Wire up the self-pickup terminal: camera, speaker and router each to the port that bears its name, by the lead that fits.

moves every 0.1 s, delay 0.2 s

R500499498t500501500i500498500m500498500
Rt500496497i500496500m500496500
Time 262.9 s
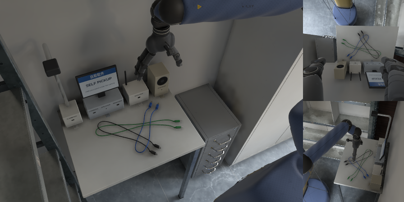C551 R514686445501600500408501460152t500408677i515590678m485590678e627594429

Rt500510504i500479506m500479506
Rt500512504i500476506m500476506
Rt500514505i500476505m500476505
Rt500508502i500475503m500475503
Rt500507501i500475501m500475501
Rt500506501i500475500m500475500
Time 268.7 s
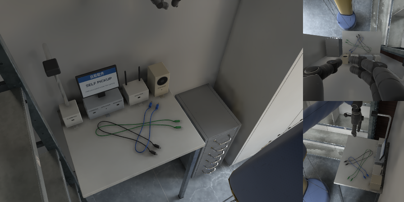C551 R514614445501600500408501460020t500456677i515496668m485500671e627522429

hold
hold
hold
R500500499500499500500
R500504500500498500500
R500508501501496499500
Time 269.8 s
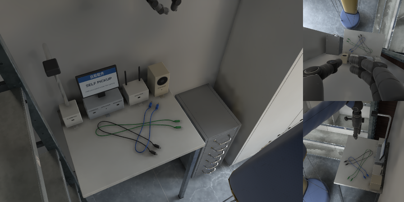C551 R514622447502600501416503446020t500456677i515496668m485500671e626525433

R503533504501482498500e493515516
R504537504501480498500e493516518
R506540503501478497500e493518520
R507543503501476497500e492521521
R507546502500475497500e493522521
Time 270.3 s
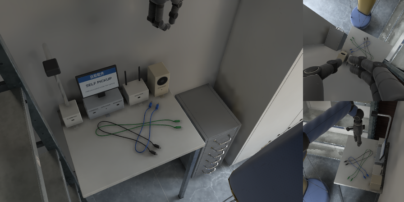C551 R517642450506600504441507420020t500456677i515496668m485500671e623532442

R507547500499474497500e493523521
R508548497499472498500e493525522
R510549495499471498500e494526523
R511550493499471498500e493528523
R511550491499470498500e493529522
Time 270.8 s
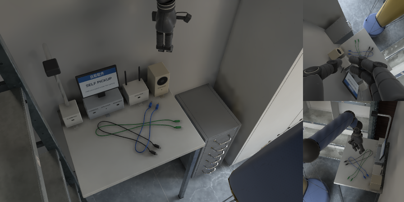C551 R522670451509599506489507401020t500456677i515496668m485500671e620545454

R512549489498469498500e493529521
R512549486498469498500e494530521
R513546485498470499500e495530520
R514545483498471499500e496531519
R514543481497471499500e496531518
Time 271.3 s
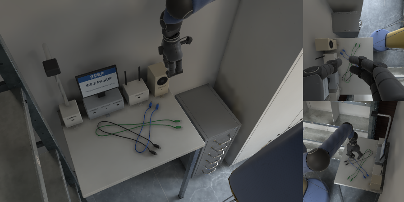C551 R529697445508599507546503411020t500456677i515496668m485500671e616560465

R514540479497471500500e496531517
R513537479497472500500e497530517
R513534479497474500500e497529515
R513532478497476501500e498528513
R513529478497477501500e499527512
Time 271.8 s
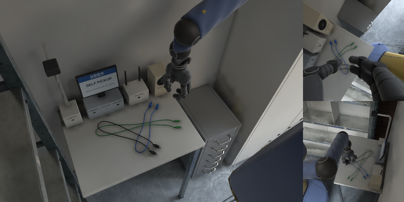C551 R537721434505600505588498452020t500456677i515496668m485500671e614576473

R512525479498479501500e499526511
R511521481498481501500e500523510
R510519481498482501500e501522510
R509516483498485501500
R508513485498487501500
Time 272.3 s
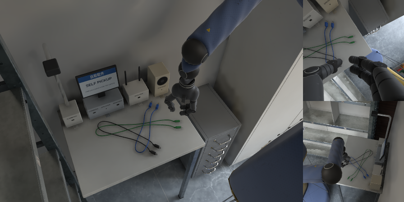C551 R543734424502600502599498486020t500456677i515496668m485500671e613589479

R506511487499489501500e501514506
R505508490499492501500
R503505493499495501500
R501502495500497500500
R500501497
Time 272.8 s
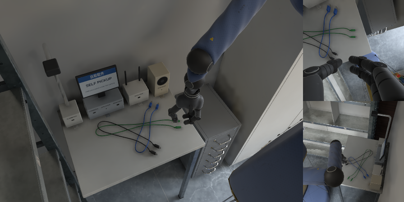C551 R547740418500600500600500505020t500456677i515496668m485500671e613594481

R499499498500500500500
hold
R500499499
hold
B498504501
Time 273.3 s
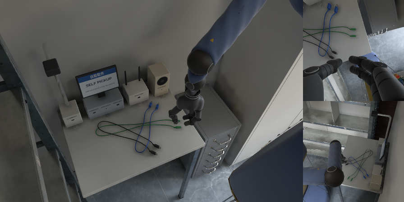C551 R547740418500600500600500505020t500456677i515496668m485500671e613594480

B494512503
B489521505
B483530508
B479538511
B475545512
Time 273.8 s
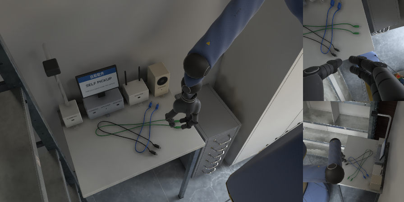C551 R539740409500600500600500507020t500456677i515496668m485500671e603594472

B473550513
B470554515
B468557516
B468557516
B469557516
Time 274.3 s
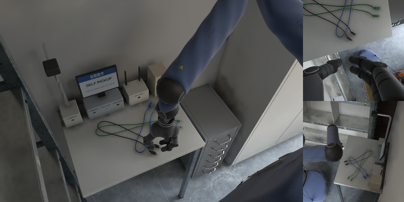C551 R515740378500600500599500512020t500456677i515496668m485500671e576594445

B470555515
B472551514
B475545512
B479538510
B483530508
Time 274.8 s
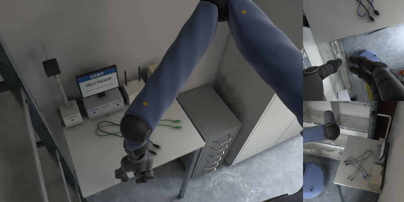C551 R492740345500600500598500518020t500456677i515496668m485500671e550594416

B488522506
B494512504
hold
hold
hold
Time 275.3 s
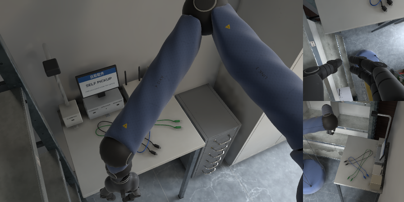C551 R484740334500600500598500520020t500456677i515496668m485500671e541595406

hold
hold
hold
hold
hold
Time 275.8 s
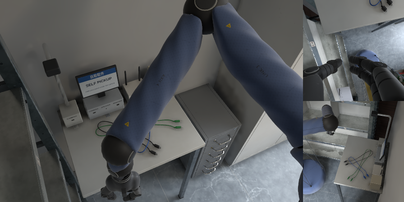C551 R485740334500600500598500520020t500456677i515496668m485500671e541594406

hold
hold
R503502511499496501500
R506505525498492502500
R509508536496490504500
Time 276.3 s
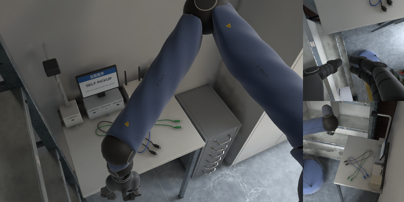C551 R486740336499600500598501522020t500456677i515496668m485500671e544595407

R510510543496488504500
R511510547495486504500e551509529
R511510549495486504500e553508527
R511510549495486504500e551510524
R511510549495486503500e546511520
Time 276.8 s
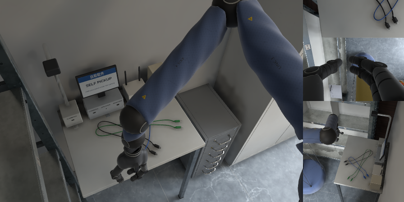C551 R491747363493599489588511546020t500456677i515496668m485500671e569599422

R511511549494486503500e540510515
R510511549494486503500e538514514
R510511550494486502500e537525515
R511511550494486502500e530525512
R511511550494486502500e523523509
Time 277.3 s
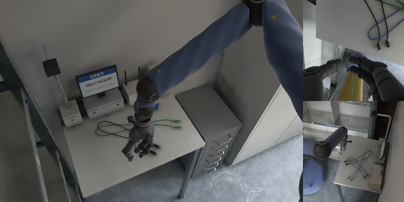C551 R497752388493597476574521564020t500456677i515496668m485500671e591607431

R510511549495486501500e512523506
R510511549495487500500
R510510548494487500500
R510511548494486500500
R509513547495487499500
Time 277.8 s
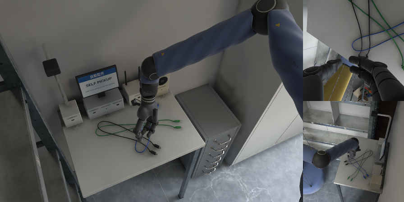C551 R503759416499593463555532577020t500456677i515496668m485500671e596615434

R508516541496489499500
R507519532497491499500
R505519520498494499500
R502517509500497499500
R501511503
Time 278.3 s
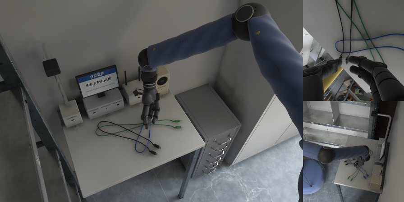C551 R508769436508589455540539583020t500456677i515496668m485500671e583621431

hold
hold
R499498498
hold
hold
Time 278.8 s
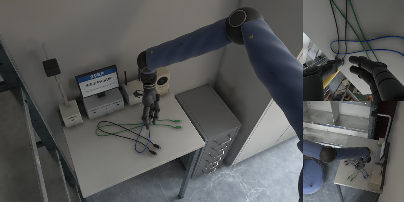C551 R508772437508589456539538584020t500456677i515496668m485500671e581623431

hold
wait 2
R502501486500499500500
R504504474
R506508468500498500500
R507512470
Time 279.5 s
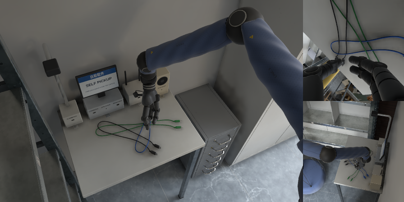C551 R508773432509589456538538584020t500456677i515496668m485500671e582623432

R504516480500499500500
R501518491
R500511497
R500503499
hold
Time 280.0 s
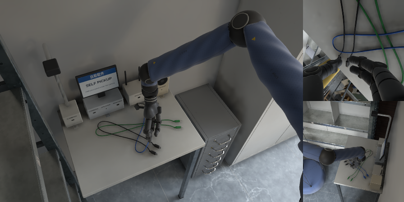C551 R510781424510589456537538585020t500456677i515496668m485500671e583628432

hold
R500498498
hold
R502500497501502501500
R506503493501507503500
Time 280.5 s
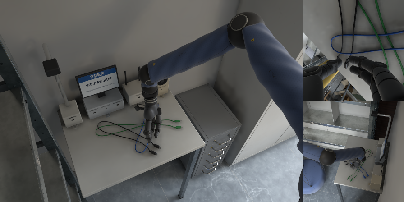C551 R511781424510589456537538585020t500456677i515496668m485500671e583628432

R509505491502510504500
R510506490502512504500
R508507490502511504500
R506508491502509503500e530519506
R504508493501506502500e522520503
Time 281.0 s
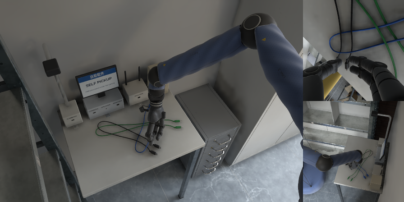C551 R514784420498591458548538579020t500456677i515496668m485500671e601632436

R502508495501504502500e517518501
R500505496e508514501
R500501497500501500500
hold
Ri500503502
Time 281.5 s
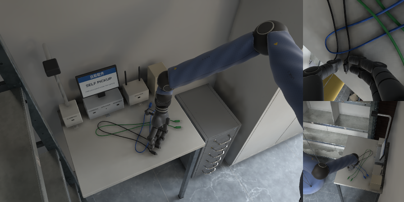C551 R515788418492591460553538576019t500456677i515495667m485500670e609639437

Ri500504502
R500500498499497499500i500506503m500501501
R498500496497492496500i500507503
R496500494496489494500i500508504
R495501494496488493500
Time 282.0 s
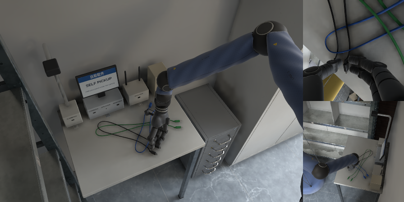C551 R515788417498591458549538579020t500456677i515497667m485500671e604638436

R495501494496488494500i500505503
R496501494496490494500i500503503
R498502495497493495500i500501503m500499500
R500502496i500500503
Ri500500503
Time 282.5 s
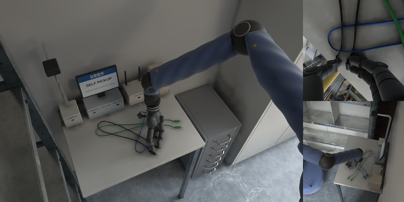C551 R514787416513588454540538584020t500456677i515496667m485500671e585636433

Ri500501502
Ri500504502
Rt500520500i500506501
Rt500517502i500509500
Rt500517501i500510500
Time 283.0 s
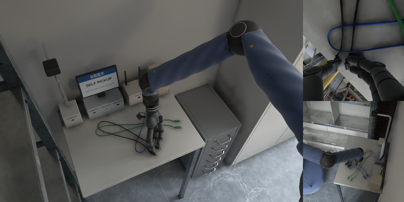C551 R514787416513588454539538584015t500459677i515494667m485500671e585636433

Rt500517500i500511501m500500499
Rt500518499i500510504
Rt500520498i500508506m500499498
Rt500523495i500500504m500496497
Rt500528490i500493501m500493495
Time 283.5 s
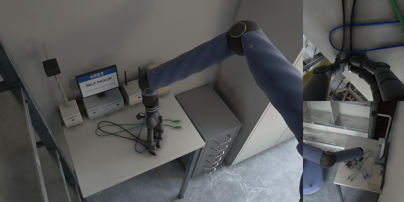C551 R514787415514588454539538584003t500477681i515501667m485503672e584636433

Rt500532485i500490500m500488493
hold
Rt500511495i500496498m500493499
Rt500518491i500494496m500488497
Rt500522489i500492493m500486496
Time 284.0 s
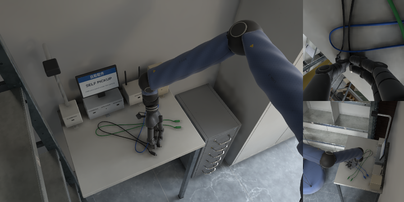C551 R514787416513588454539538584001t500479680i515498669m485505672e585636433

R500502497t500529487i500491493m500485495
R500499497t500532485i500490493m500484493
R500494498i500488492m500482491
R500489498
R500484498t500512497i500496499m500496497
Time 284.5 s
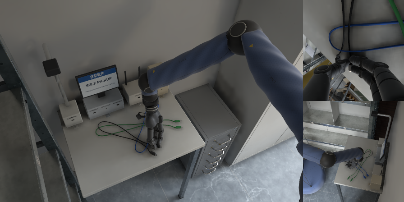C551 R514786416514588454539538584000t500478679i515499668m485503673e585635433

R500482498t500520493i500493498m500494494
R500482499t500527490i500490497m500493494
R500486499t500530487i500492497m500489492
R500491499t500531484i500488494m500484490
Rt500531484i500483490m500481490
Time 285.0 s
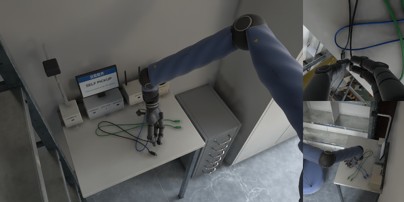C551 R514778416514588454539538584001t500481679i515502670m485507672e587629433

R499498499
hold
R500499498500499500500
hold
hold
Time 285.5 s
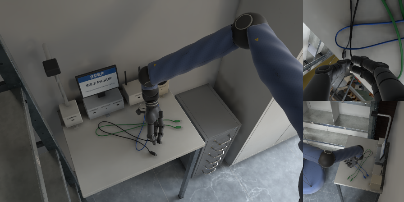C551 R514777416514588454539538584000t500481679i515502670m485506672e587629433

hold
R498497494502507501500
R495495489504514501500
R494493486505519501500
R492492484506523501500
R489492483506525501500
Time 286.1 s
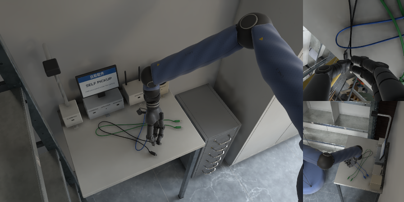C551 R512777413507589456550535579000t500481679i515502670m485506672e597631435

R488492482506526500500
R486493482507526498500
R485494483507526497500
R484494484506526496500
R484494484505526496500e492504500
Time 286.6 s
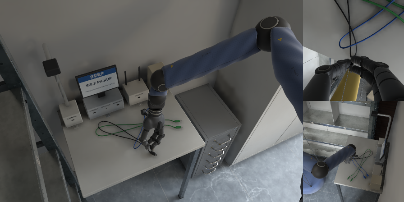C551 R505773404490595469582525551000t500481679i515502670m485506672e608635437

R482495485505526495500
R481495486505526494500
R479496486504525493500
R478496487503526492500
R477497488501526491500
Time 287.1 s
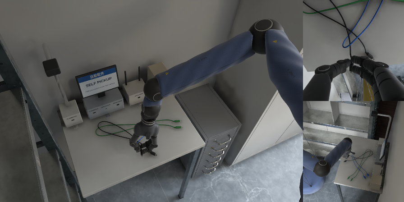C551 R496771397488598484599513506000t500481679i515502670m485506672e598637436

R476497489500526491500
R476497490500526491500e460506490
R476497491499525491500e464506489
R477497493497525491500e467509489
R477497494496525491500
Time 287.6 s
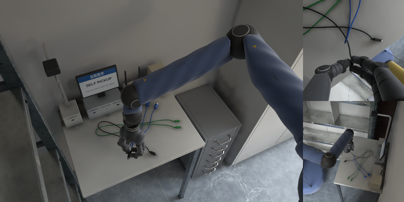C551 R483770392498599489591497458000t500481679i515502670m485506672e578641431

R477499495496525491500
R477499497495524492500e474507489
R477498501493524493500e477499490
R477498504491524493500e480507491
R477498508489523494500e488516492
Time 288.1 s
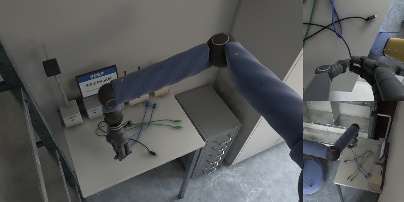C551 R471770390507597478559478423000t500481679i515502670m485506672e563644425

R479501510488523495500e490522494
R480501514487523496500t500512496i500491495m500490498e491515495
R480501513486523497500t500518493i500486492m500487497e496515495
R480499513486523499500t500524490i500482488
R481501513486522500500t500531485i500482488m500484494
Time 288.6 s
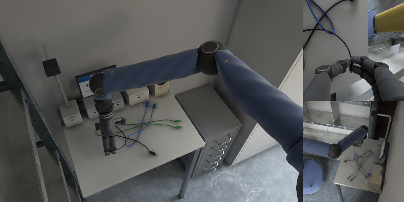C551 R458770396503589454517454413001t500480679i515501670m485506673e558652422

R481502513486522501500t500532484i500482487m500482490
R480501513486523503500m500480488
R481501512487523504500
R482501512487524505500
R482502511487524507500
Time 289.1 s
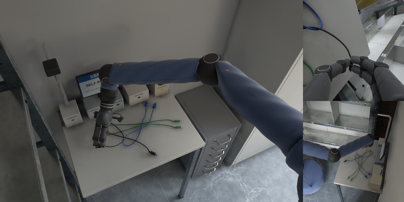C551 R447770403478573436482432429000t500480679i515501669m485504673e566669422

R482502512488524508500
R481501512488524509500
R481501511489524511500
R481502510490524512500
R481501510491524513500
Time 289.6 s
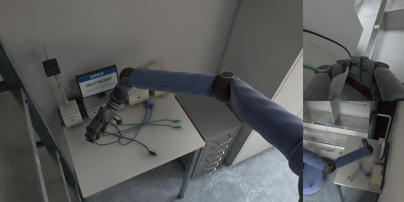C551 R435771410442553438466415459000t500480679i515501669m485504673e586695419

R480501510493524513500
R479502512494524513500
R478504516495522513500
R479507519497519512500
R482507519498513508500
